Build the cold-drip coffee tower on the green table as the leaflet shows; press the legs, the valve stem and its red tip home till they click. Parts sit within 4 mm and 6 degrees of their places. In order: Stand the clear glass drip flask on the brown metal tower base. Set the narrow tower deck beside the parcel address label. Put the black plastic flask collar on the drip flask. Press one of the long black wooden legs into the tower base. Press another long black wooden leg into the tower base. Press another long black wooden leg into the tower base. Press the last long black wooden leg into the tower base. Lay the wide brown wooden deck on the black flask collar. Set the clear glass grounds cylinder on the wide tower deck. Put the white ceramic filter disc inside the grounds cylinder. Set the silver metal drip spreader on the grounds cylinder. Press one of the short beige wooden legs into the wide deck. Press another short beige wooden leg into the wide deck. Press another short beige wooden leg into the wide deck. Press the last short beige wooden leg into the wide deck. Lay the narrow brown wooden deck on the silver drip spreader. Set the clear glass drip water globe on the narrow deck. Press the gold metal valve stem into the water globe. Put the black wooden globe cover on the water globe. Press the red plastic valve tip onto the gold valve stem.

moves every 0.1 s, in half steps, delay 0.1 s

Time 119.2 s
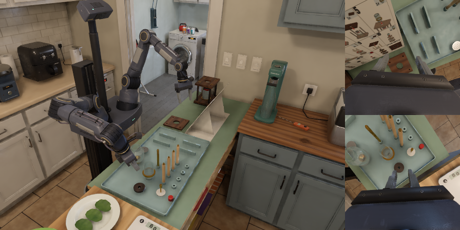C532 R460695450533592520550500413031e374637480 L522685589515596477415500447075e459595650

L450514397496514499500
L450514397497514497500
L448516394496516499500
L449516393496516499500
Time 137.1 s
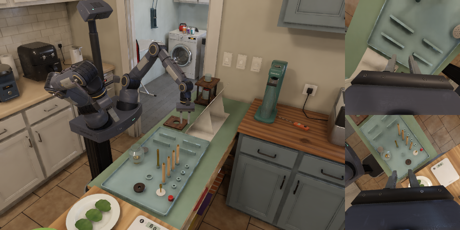C532 R440635459533592520550500413031e368613497 L521706559500598480400500500034e477608622

B500494500
B500484500
B500472500
B500461500
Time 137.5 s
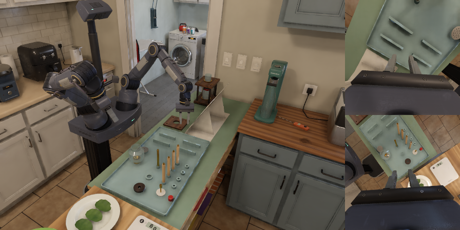C532 R439635457533592519550500414031e367613494 L520706556500598480400500500034e475608620

B500450500
B500442500
B500436501
B500433501
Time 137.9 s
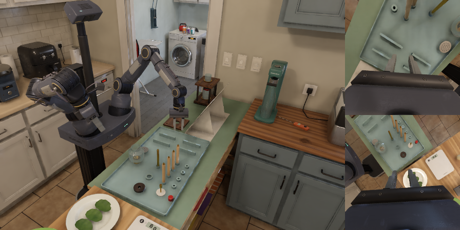C532 R430635441533592519550500413031e357613478 L511706541500598480400500500034e466608603

B500430500
B500428500
B500431500
B500437501
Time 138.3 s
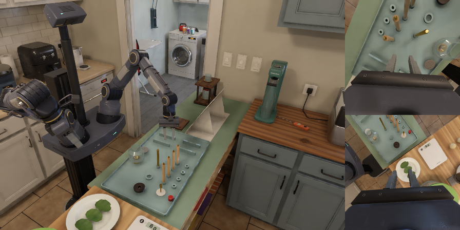C532 R414635413533592520550500414031e344613453 L495705513500598480400500499034e452608579

B500443500
B500450500
B500460500
B500471501
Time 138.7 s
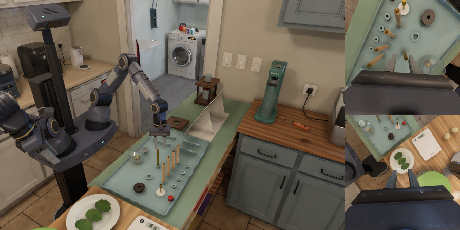C532 R403635393533592520550500414031e332613433 L484705494500598480400500499034e440608559

B500484500
hold
hold
hold
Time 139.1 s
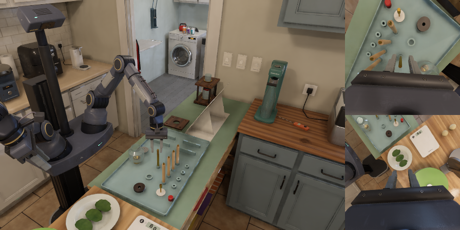C532 R400635388533592520550500414031e328613426 L481706488500598480400500499034e436608552

hold
hold
hold
hold
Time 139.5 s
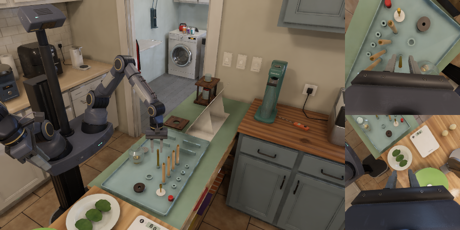C532 R400635388533592520550500414031e328613426 L481705488500598480400500499034e436608552

L502488486
L505478466
L509470436
L515470417
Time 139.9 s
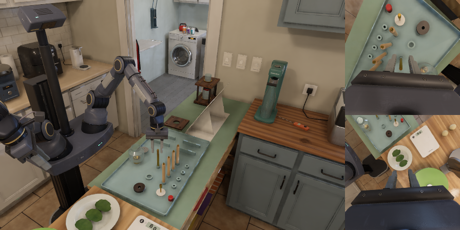C532 R400635389533592520550500414031e328613426 L482703484500598480400500499034e436608550

L517480401
L518496397
L516522403
L515544415
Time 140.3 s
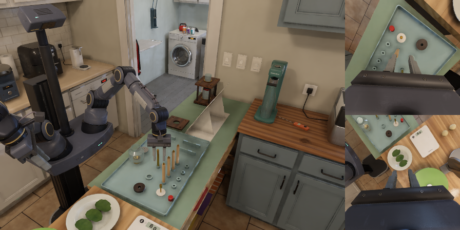C532 R400635388533592520550500414031e328613426 L485700466500598480400500499034e438617536

L511568437
L508584457
L505576481
L501556496
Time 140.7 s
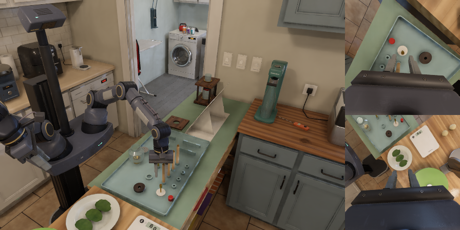C532 R400635388533592520550500414031e328613426 L488715451500598480400500499034e442633523

L499528502
hold
hold
hold
L497518503
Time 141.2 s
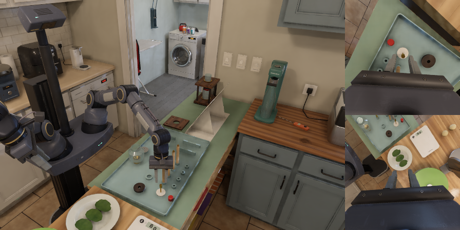C532 R400635389533592520550500414031e328613426 L488720451500598480400500499034e443637522

L495538505
L495548505502500501500
L499538504
L499520502
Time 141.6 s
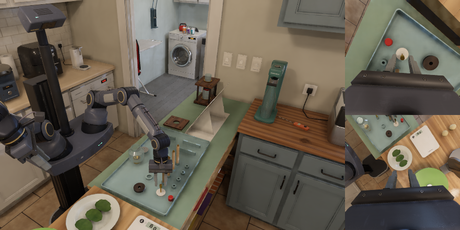C532 R400635388533592520550500414031e328613426 L487728451500598481400500499034e443639521

hold
hold
L499498502498500499475
hold
L499498504500500500500
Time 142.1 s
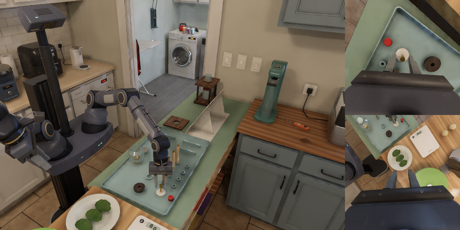C532 R400635389533592520550500414031e328613426 L487729451500598481400500499034e444641520

hold
hold
hold
hold
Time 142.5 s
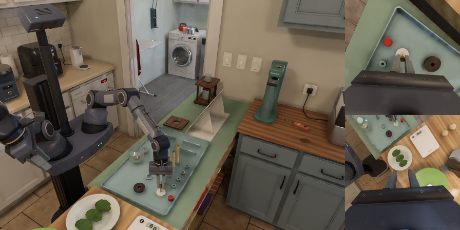C532 R400635388533592520550500414031e328613426 L487730451500598481400500499012e444641520

L499498502500500500496
hold
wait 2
L499476504
L499450504
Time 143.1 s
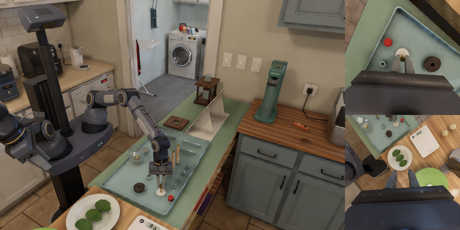C532 R400635388533592520550500414031e328613426 L487729451500598481400500499012e444641520

L499416502
L499398504
L500382508500498500500
L502382517500496500500
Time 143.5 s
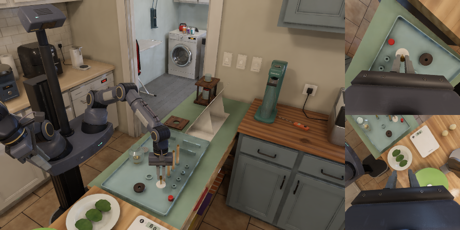C532 R400635388533592520550500414031e328613426 L487712451500598480400500499012e442634523

L507390535500490500500
L511398557500482500500
L516414579500472500500
L518432594499466502500
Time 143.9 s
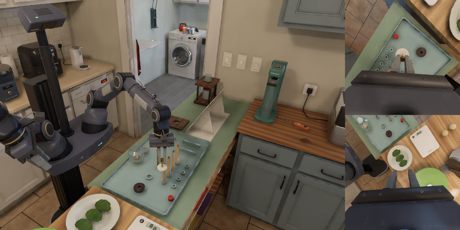C532 R400635388533592520550500414031e328613426 L489690459502598480401500490012e439623529

L521454603499464502500
L524466610500462500500
L524478610502462501500
L526482611500460500500e479462554
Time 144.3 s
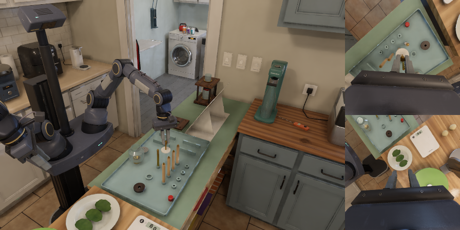C532 R400635389533592520550500414031e328613426 L494682479507598481407500464012e435610544

L524486610500460500500
L523484612500460500500
L523484612502462501500
L524484610500462500500
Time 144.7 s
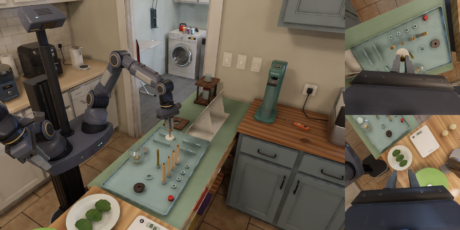C532 R400635389533592520550500414031e328613426 L499678502512598484420500440012e430603555

L523484612500460500500
L523484612500460500500
L523484612499460502500
L522486610499462502500
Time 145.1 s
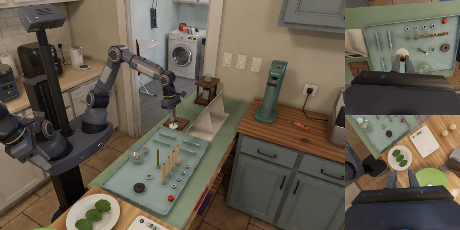C532 R400635389533592520550500414031e328613426 L504676524516598488440500420012e427599566

L522484610500462500500
L524484610502462501500
L524484610502460501500
L523484612500460500500
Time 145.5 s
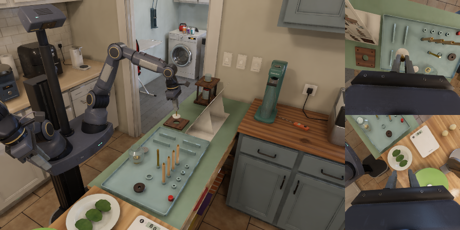C532 R400635389533592520550500414031e328613426 L508673543518598492461499408012e424597573

L521484612500460500500
L521484614500460500500
L522486610500462500500
L522484610501462498500
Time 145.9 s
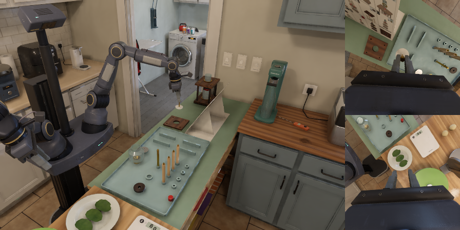C532 R400635389533592520550500414031e328613426 L513670569519598498492499400012e424597578

L522484610500460500500
L520484607500462500500
L516488585500470500500
L511490565502478499500
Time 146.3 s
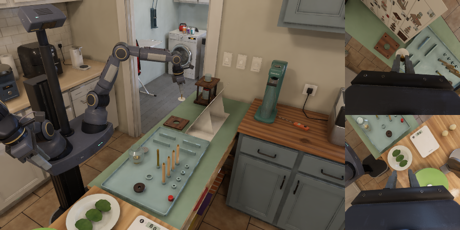C532 R400635389533592520550500414031e328613426 L517667590519598503519499402012e428599580

L505494535501488498500
L501496513500496500500
hold
hold
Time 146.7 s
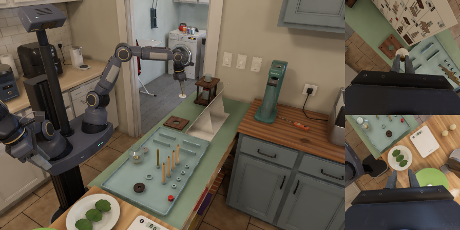C532 R400635389533592520550500414031e328613426 L519666596519598504526499403012e430601581

hold
L498500501
hold
L496500499
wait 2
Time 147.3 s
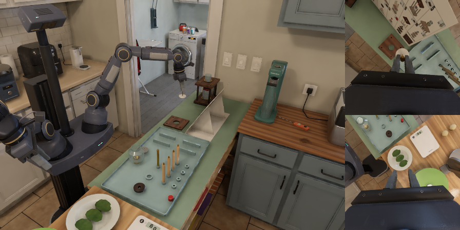C532 R400635389533592520550500414031e328613426 L518666596519598505526500403012e430601581

hold
B500502500
B500508500
L499500504 B500517500
B500526500
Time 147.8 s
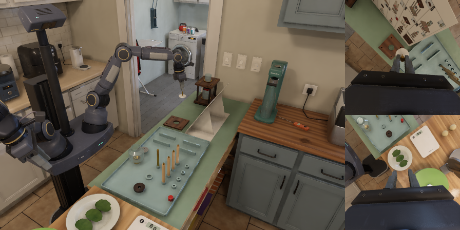C532 R401635389533592520550500414031e329613427 L519666597519598505526500403012e431601582

B500536500
B500544500
B500551500
B500557500
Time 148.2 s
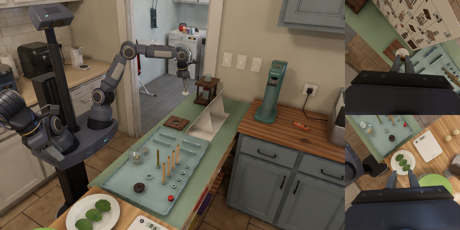C532 R406635399533592520550500414031e336613439 L524666607519598505526500403012e438601594

B500562500
B500567500
B500572500
B500573500
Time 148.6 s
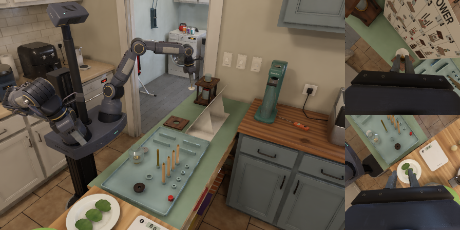C532 R420636423533592520550500414031e348613460 L538666630519598505526500403012e450601616

B500576500
B501575500
B501573500
B500571500
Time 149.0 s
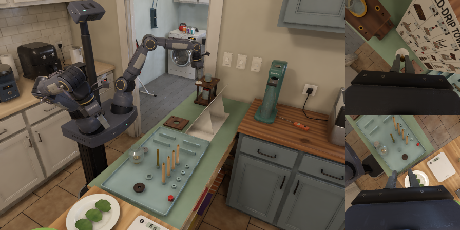C532 R433635446533592520550500414031e363613486 L551666654519598505526500403012e465601642

B500566500
B500563500
B500555500
B500548500
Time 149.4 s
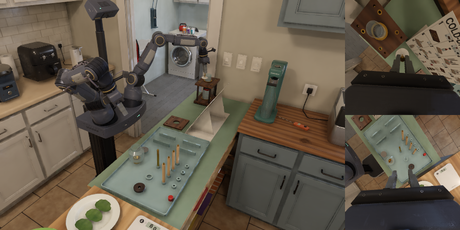C532 R449635474533592520550500414031e377613510 L567666681519598504526499403012e479601666

B500541500
B500533500
B500524500
B500515500
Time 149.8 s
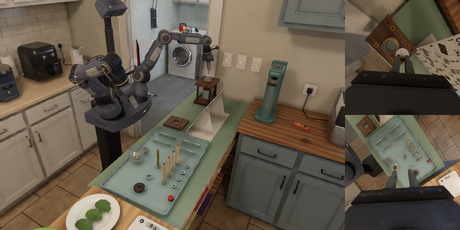C532 R458635489533592519550500414031e385613525 L576666697519598504526499403012e487601681

hold
hold
hold
hold
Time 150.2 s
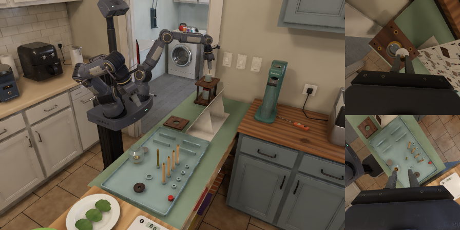C532 R460635492533592520550500414031e387613529 L578666700519598504526499403012e489601685

hold
L499498518
L497494534
L496492545
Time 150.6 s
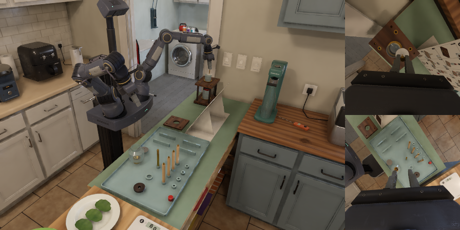C532 R459635492533592520550500414031e387613529 L577666699519598505526500403012e489601685

L497494543502498501500
L498496529
hold
hold
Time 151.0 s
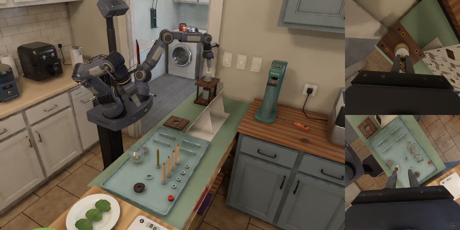C532 R459635492533592520550500414031e387613529 L577665708518598505527500404012e490602687

hold
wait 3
L498496501
hold
hold
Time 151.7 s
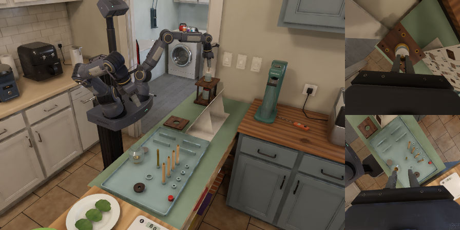C532 R459635492533592520550500414031e387613529 L577665708518598506527500404012e490602687

hold
L497512503499500498500
L497522503
L497526503
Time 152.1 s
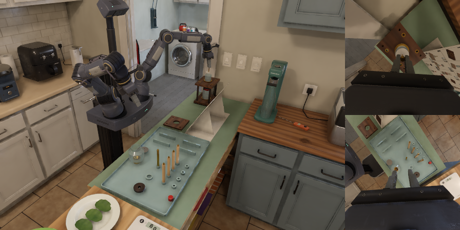C532 R459635492533592520550500414031e387613529 L577666708519598505527500404012e490601687

L499522502
L498520499
L498516499
hold
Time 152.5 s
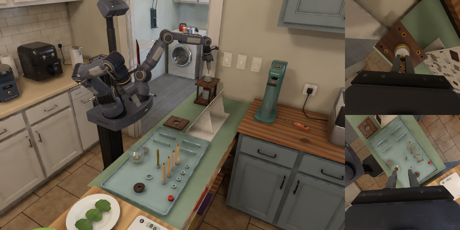C532 R459635492533592520550500414031e387613529 L577671708519598505527500404012e490602687

hold
hold
L499514502
L499530502
L498544501
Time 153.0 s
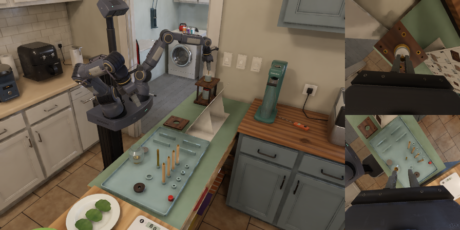C532 R459635492533592520550500414031e387613529 L577673708519598505527500404012e491602687

L498544501
L498546501
L498546501
L498538501
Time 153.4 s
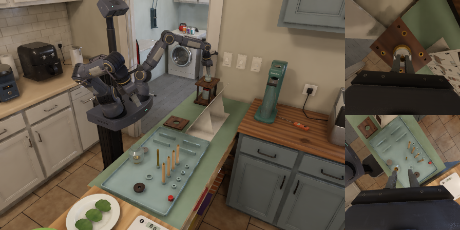C532 R459635492533592520550500414031e387613529 L577681708519598505527500404012e493603687

L498526501
hold
L498502501
L498500501
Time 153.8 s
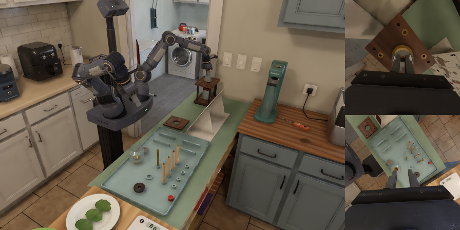C532 R459635492533592520550500414031e387613529 L577688708519598505527500404012e494604687

hold
L498500501500500500510
L498500501500500500507
hold
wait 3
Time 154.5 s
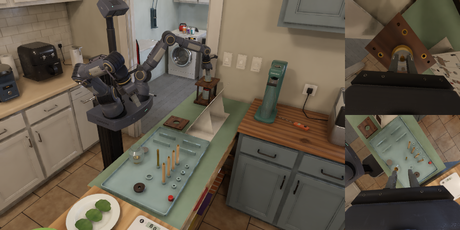C532 R459635492533592520550500414031e387613529 L577688708519598505527500404021e494604687

L498496501
L498480501
L499456502
L498432499
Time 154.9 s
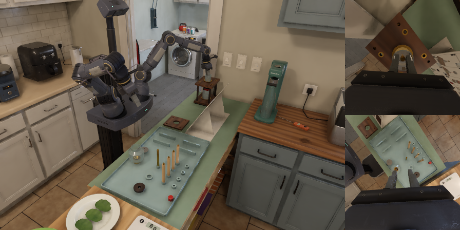C532 R459635492533592520550500414031e387613529 L577688708519598505527500404019e494604687

L492422490500502500540
L470450459501508498540
L447484427501514498540
L434510407501516498540
